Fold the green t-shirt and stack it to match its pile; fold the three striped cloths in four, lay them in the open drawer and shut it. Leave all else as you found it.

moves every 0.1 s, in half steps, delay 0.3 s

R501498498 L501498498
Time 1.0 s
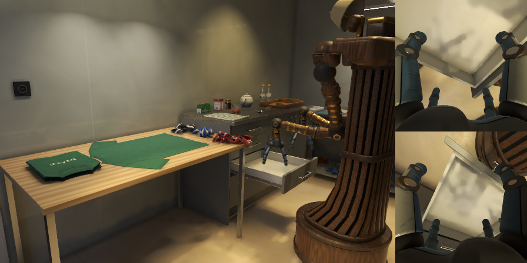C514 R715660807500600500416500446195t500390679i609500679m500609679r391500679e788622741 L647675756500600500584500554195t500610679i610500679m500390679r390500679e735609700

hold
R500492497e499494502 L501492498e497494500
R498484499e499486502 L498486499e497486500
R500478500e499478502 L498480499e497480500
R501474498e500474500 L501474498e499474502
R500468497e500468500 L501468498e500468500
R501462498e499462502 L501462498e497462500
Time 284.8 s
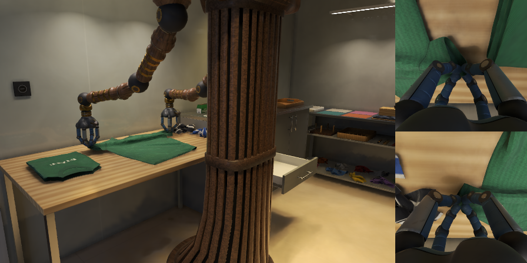C514 R447622778500600500400500498008t500486674i513500673m500514673r488500673e512537696 L331620667501600500501500400005t500513674i509499672m502488673r487501673e422522622

R502500494 L490500493
R502498497
hold
hold
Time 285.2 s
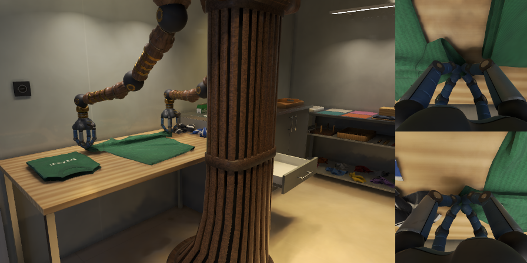C514 R447624776500600500400500498008t500486674i513500673m500514673r488500673e513538695 L327622665501600500501500400005t500513674i509499672m502488673r487501673e416520620

hold
hold
hold
hold
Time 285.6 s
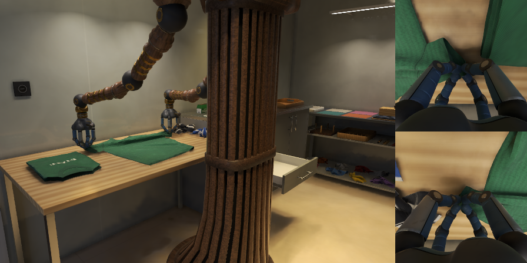C514 R447624776500600500400500498008t500486674i513500673m500514673r488500673e513538695 L326622665500600500501500400005t500513674i509499672m502488673r487501673e416519620

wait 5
L502498497
R501502498 L502504497
R500506500 L502508497
R500508500 L504512498
R500510500 L504512498
R501510498 L505512496
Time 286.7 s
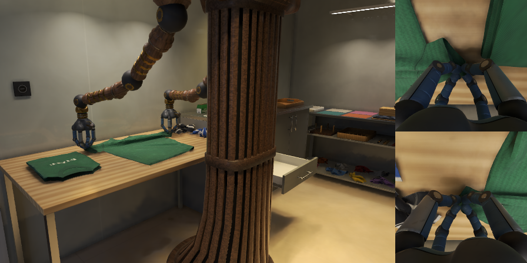C514 R447624776500600500400500498008t500486674i513500673m500514673r488500673e512538695 L326623665501600500501500400005t500513674i509499672m502488673r487501673e415519620

R501506498 L505510496
R503504500
L502498497
hold
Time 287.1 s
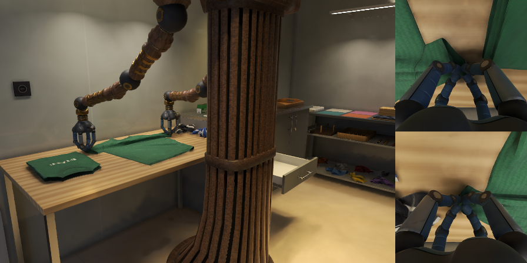C514 R447627776500600500400500498008t500486674i513500673m500514673r488500673e512537696 L327627665501600500501500400005t500513674i509499672m502488673r487501673e413519618

hold
Ri469500476 L505496496m498531476
Rt500513491i479500485m500478485r520500485 Lt500488491i483501487m498520485r520499486
Rt500496500i500500499m500500499r499500499 Lt500505500i504501500m498499499r500499499
Rt500484504i516500505m500515505r483500505 Lt500517504i520500506m498482505r484499505
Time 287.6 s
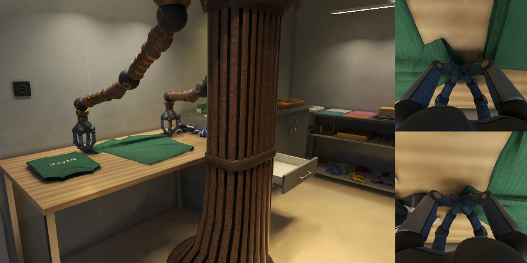C514 R447627777500600500400500498008t500486674i513500673m500514673r488500673e512536696 L326627665500600500501500400005t500513674i509499672m502488673r487501673e412518618

Rt500482505i520501506m500519506r480501506 Lt500519505i523500507m498479506r481499506
Rt500484505i520501506m500519506r480501506 Lt500516505i521499507m498478507r480499507
Rt500494501i509500502m500508502r491500502 Lt500505502i509500503m500491503r491500503
Ri502500500r498500500 Li502500501m500498501r498500501
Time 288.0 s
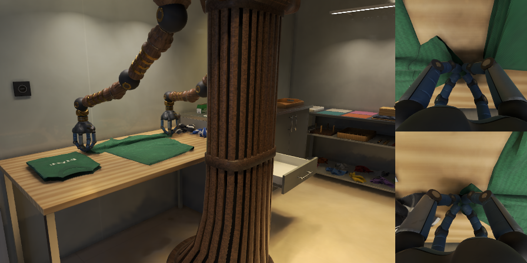C514 R447627777500600500400500498011t500484674i514499674m500515674r487499673e512536696 L327627665500600500501500400009t500516674i511501672m502487673r485501673e412518618

Rt500501500r501500500
Rt500501500i499500500m500499500
Lm500501500
Lr501500500
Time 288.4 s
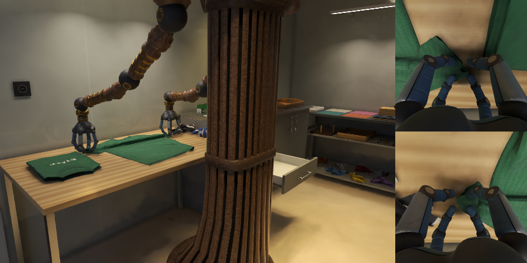C514 R447627777500600500400500498046t500467679i533500679m500533679r468500679e512536696 L327627665500600500501500400045t500532679i532500679m500467679r467500679e412518618

hold
hold
hold
L506494495
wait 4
R502484497 L505484496
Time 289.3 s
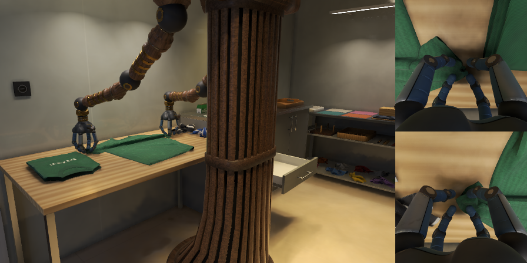C514 R447627777500600500400500498044t500468679i532500679m500532679r468500679e512536696 L327627665500600500501500400045t500532679i532500679m500468679r468500679e413519618

R502472497 L506470495e510494514
R503468495 L506466495
R503468495 L504466498
R502468497 L505468496
R502470494 L508470496
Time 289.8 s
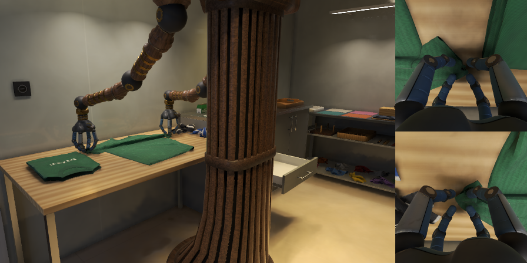C514 R447624777500600500400500498044t500468679i532500679m500532679r468500679e512537695 L327624664500600500501500400045t500532679i532500679m500468679r468500679e416520620

R510476468 L532476483
R519482442t500499500i501500500m500501500r499500500 L558482473r499500500
R524486429 L573486466i501500500m500499500
R523484423 L578484462
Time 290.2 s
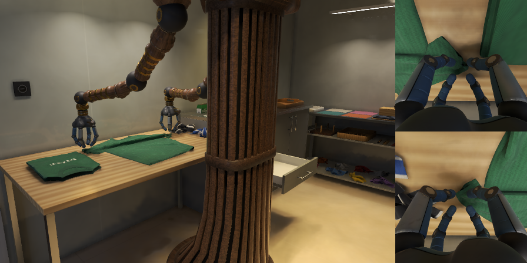C514 R447618776500600500400500498044t500468679i532500679m500532679r468500679e513539694 L328618664500600500501500400045t500532679i532500679m500468679r468500679e421521623

R522486420 L580486463e578544487
R521488422m500501500r499500500 L579488465498500499500t500501500e575538484
R521488422 L577488464r499500500e569538475
R523486423 L578488462e564538469
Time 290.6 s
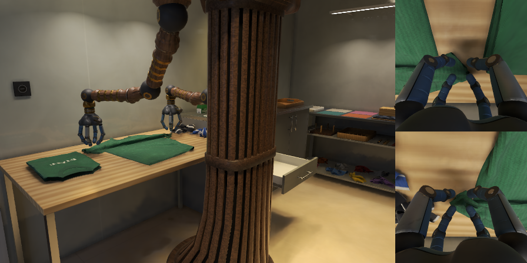C514 R452614762500600501400500498046t500467679i533500679m500533679r467500679e521549682 L342614658500600501501501400045t500532679i533500679m500467679r467500679e441533622

R524486421 L580488463e563536464
R522486420t500499500i501500500m500501500 L580488463e559534458
R521486422r499500500 L578486462t500501500i501500500m500499500r499500500e555534453
R521486422t500499500 L578486462e551532448
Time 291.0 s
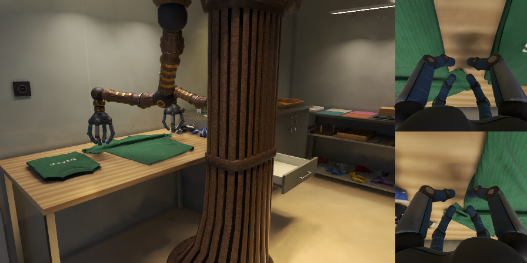C514 R456612747500600501400500498047t500467679i533500679m500533679r467500679e529556670 L357611651499600501501501400046t500533679i533500679m500467679r467500679e459544615

R522486425i501500500 L576488466e545528446
R521488429 L572490468i501500500e539526445
R521490436 L566492469e527526438
R521494446 L555496471e513524433
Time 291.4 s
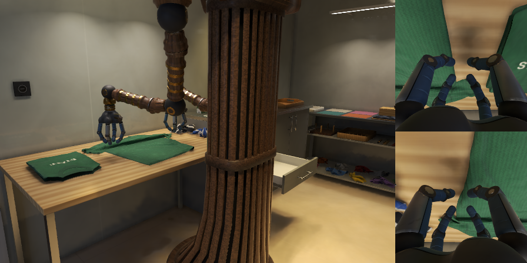C514 R462608728500600501400500498048t500466679i534500679m500534679r466500679e537561659 L377607643499600500501500400047t500534679i533500679m500466679r466500679e473552603

R521498453 L545502471
R521500456 L541502473
R520500458 L539500476e523506475
R521500461 L538500478e542496500
